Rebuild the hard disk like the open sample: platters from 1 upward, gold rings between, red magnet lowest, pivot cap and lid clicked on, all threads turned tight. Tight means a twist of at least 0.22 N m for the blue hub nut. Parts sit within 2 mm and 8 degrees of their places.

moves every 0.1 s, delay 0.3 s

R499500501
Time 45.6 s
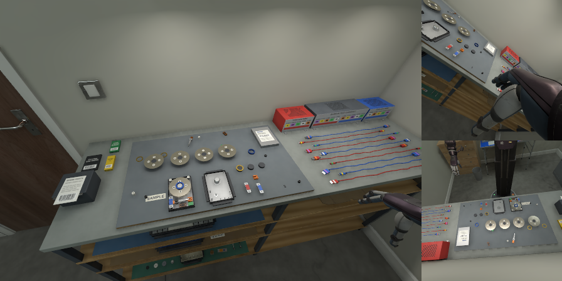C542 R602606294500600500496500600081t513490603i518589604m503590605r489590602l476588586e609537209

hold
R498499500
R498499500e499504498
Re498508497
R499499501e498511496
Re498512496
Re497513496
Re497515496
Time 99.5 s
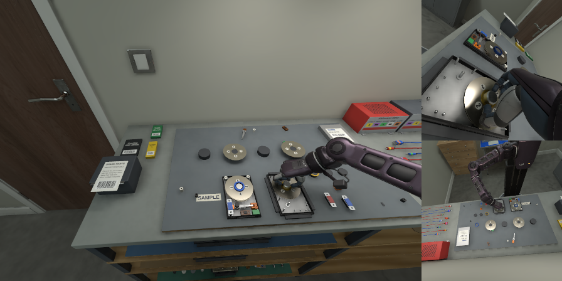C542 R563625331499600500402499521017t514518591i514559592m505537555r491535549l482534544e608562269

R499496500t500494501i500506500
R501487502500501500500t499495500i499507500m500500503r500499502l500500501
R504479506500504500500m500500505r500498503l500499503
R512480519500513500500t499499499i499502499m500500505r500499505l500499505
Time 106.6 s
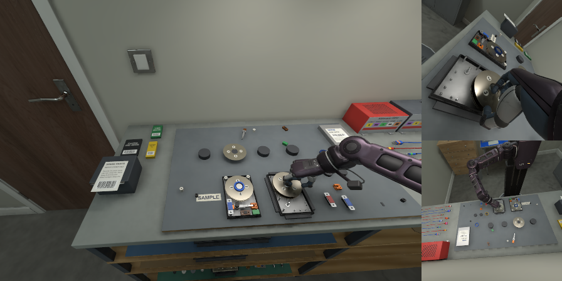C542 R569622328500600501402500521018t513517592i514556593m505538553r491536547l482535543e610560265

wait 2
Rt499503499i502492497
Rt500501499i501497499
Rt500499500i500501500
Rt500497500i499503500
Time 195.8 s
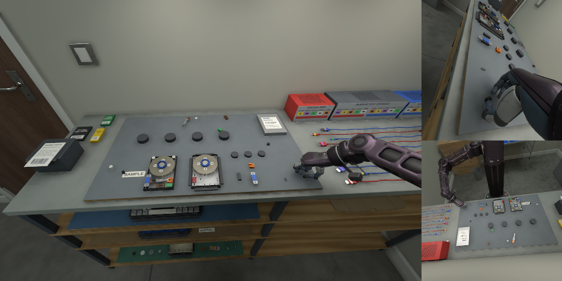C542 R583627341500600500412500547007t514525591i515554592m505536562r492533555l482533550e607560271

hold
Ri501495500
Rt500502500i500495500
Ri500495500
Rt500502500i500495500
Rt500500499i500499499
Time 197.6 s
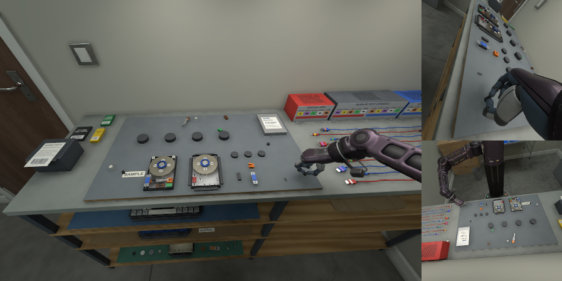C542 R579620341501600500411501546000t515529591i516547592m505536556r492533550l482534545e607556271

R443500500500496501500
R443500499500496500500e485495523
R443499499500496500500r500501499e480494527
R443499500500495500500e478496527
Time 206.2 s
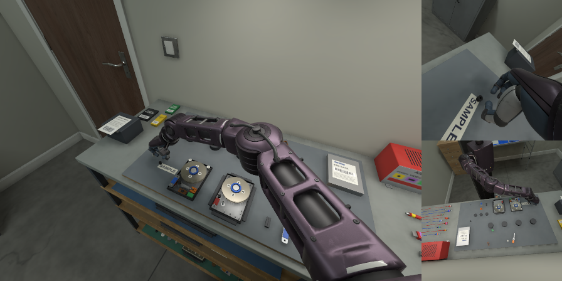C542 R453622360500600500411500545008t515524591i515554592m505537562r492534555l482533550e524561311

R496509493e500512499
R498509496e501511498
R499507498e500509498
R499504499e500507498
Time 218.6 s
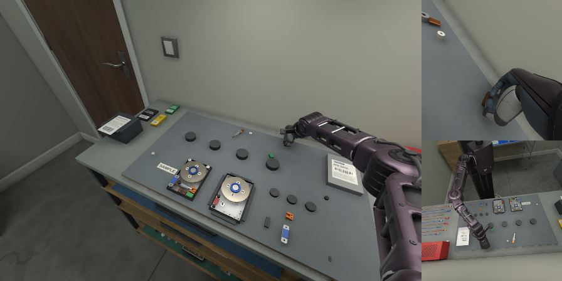C542 R581626384500600500513500599001t515528590i515547592m506537560r492534554l482533548e586565296

R483473488500492500500r500500498l500500498
R471475480500486500500
R460484473500481500500m500500498r500500498l500500498
R454494469500478501500e513493489
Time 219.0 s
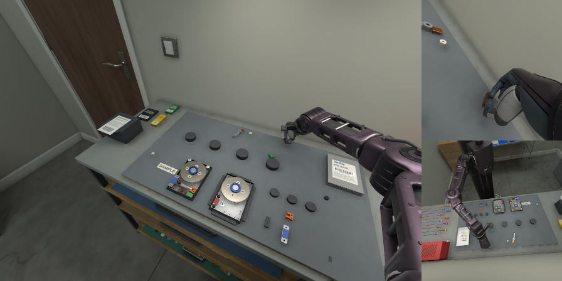C542 R579621382500600500510500599001t514529591i515547592m506537556r492534551l483533546e587562295

R452499468500477501500
R451500467499476500500i502493496m500501498r500501498l500501499
R450500467499476500500
R451500467500476501500
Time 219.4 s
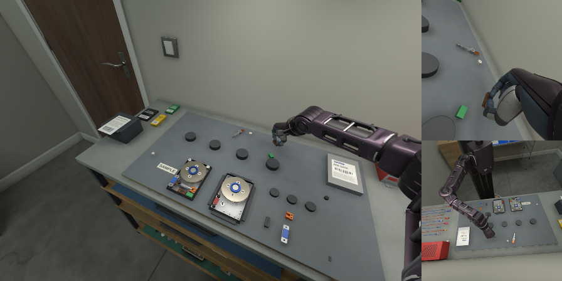C542 R559615370500600501478499597001t514529591i515547592m506537554r492533549l482533544e595558288

R451500468500476501500
R451500467499476500500r499501499l500501499e494500506
R450500467499476500500e491499509
R450500467499477501500e489500511
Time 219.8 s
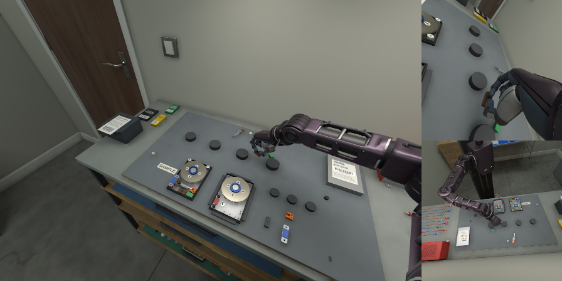C542 R539615356500600501445499584000t514529591i517547592m506538553r492534548l482534543e595558288

R452500468500477501500e486501513
R452499468500477500500
R452499468500477500500
R453500469499477500500
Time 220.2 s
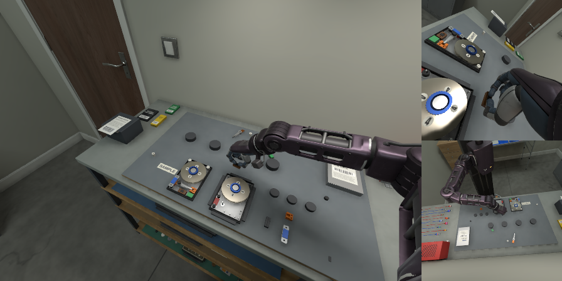C542 R518615343500600500420500560000t514529591i517547592m506538553r491535547l482535543e591558293

R458500472499480500500t503507496i500493495r500501500
R466500477500484501500
R480499486500490501500
R493499495
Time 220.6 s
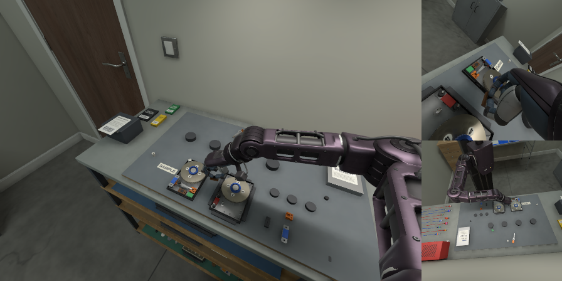C542 R500615331501600500406501533000t514529591i517547592m506538553r491535547l482535543e584559298

hold
hold
hold
hold
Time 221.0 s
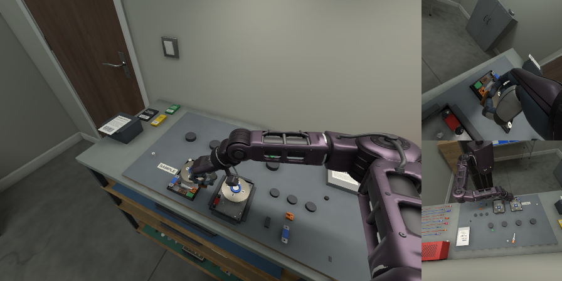C542 R493615326500600500402500522001t516529591i517546592m506538553r491536547l482535543e578560302

hold
R500500500
hold
R499500499
hold
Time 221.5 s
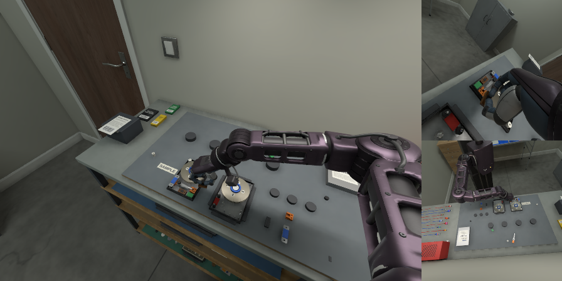C542 R493615327500600500402500522001t516529591i517546592m506538553r491536547l482535543e578560302

B499500499
B495503489
B488507473
B480511456
B475513446
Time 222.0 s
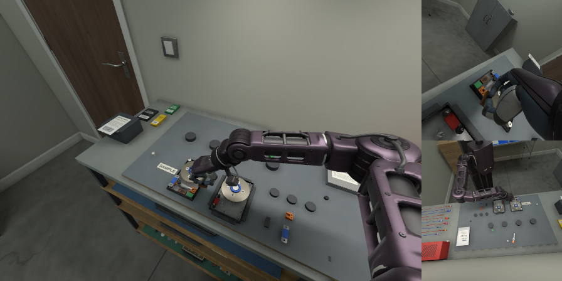C542 R493616326500600499402500522001t516529591i517546592m506538553r491536547l482535543e578560301

B474514443
B476513448
B482510460
B490506477
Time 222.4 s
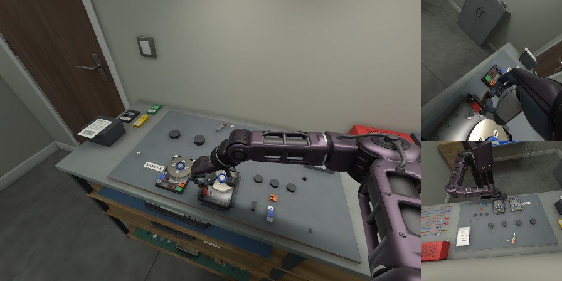C542 R493615327500600500402500522001t516529591i517546592m506538553r491536547l482535543e578560302

hold
hold
hold
Rt499508496i500494497
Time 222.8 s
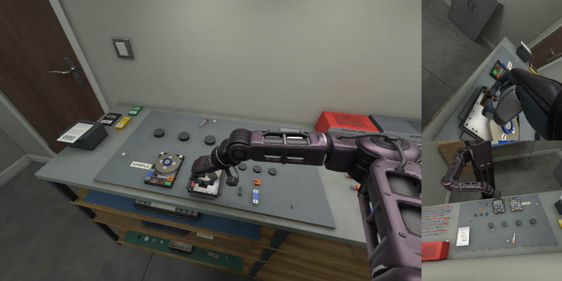C542 R494615327500600500402500522001t516529591i517546592m506538553r491536547l482535543e579560303

hold
hold
hold
hold
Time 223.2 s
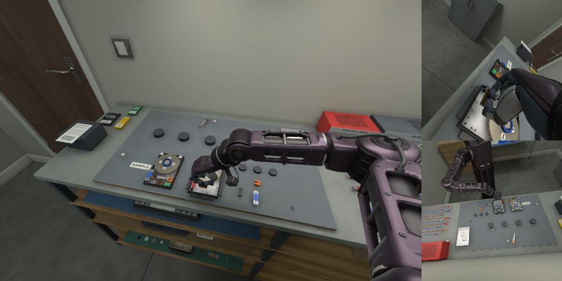C542 R493615327500600500402500522001t515529591i516547592m506538553r491536547l482535543e578560302

R500507499
R500515498t501505497i501495497
R500518498t501504498i501497498m500500501r500500501l500500501
R501517498m500499502l500500502
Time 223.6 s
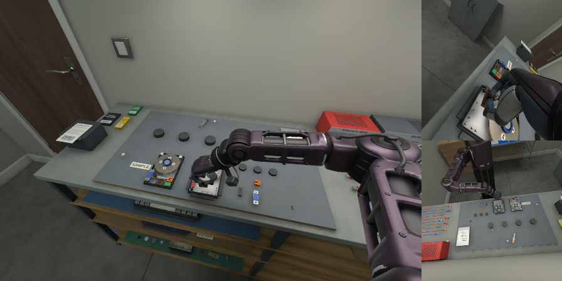C542 R493616327500600500402500522001t514529591i515547592m506538553r491536547l482535543e578560302

R500510499r500499502
Rm500499502l501499502
R499500499501500499500
hold
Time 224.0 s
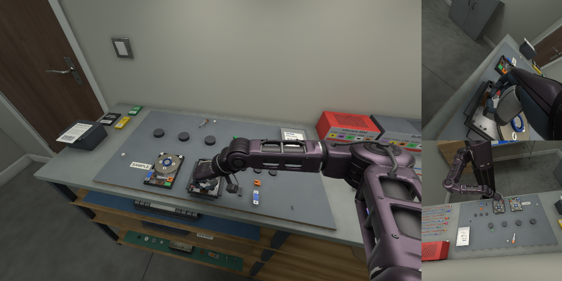C542 R494623326500600500402500522001t514529591i516547592m506537554r492536548l482535544e578565301

hold
hold
R500500499501503499500
R500499500502505498500
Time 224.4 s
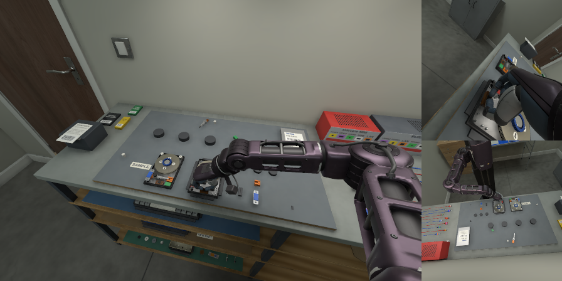C542 R494623326500600500402500522000t515529591i516547592m506537555r492535549l482534545e578565301

R499499500503506498500
R499500500504506498500
hold
hold
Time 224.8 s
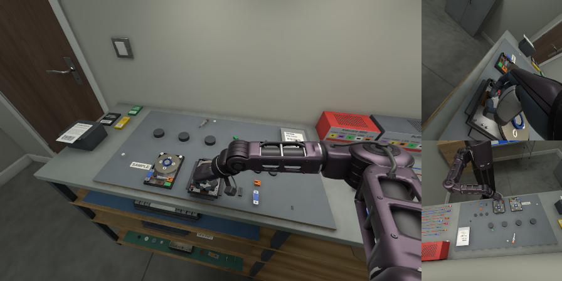C542 R494623327503600503404502528000t515529591i516547592m506537555r492535549l482534545e578565301

R499501499
hold
R499502499
R499503499
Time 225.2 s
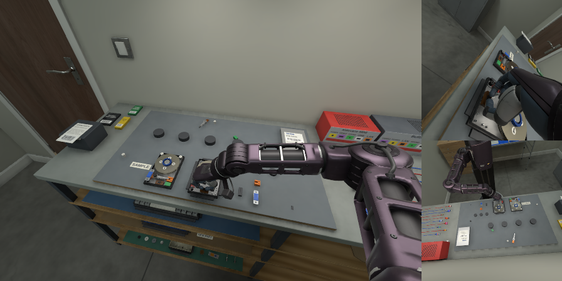C542 R494624327504600505405502531000t515529591i516547592m506537555r492535549l482534545e578565301

R499504499
R500503500
R499502500
R499500499
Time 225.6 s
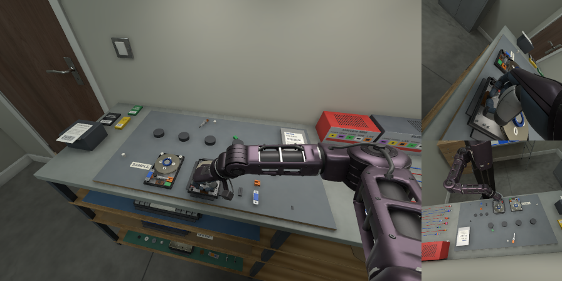C542 R494625327504600505405502531000t515529591i516547592m506537555r492535549l482534545e578566301

hold
hold
Rt500503499
R499499499t500501500i500499500
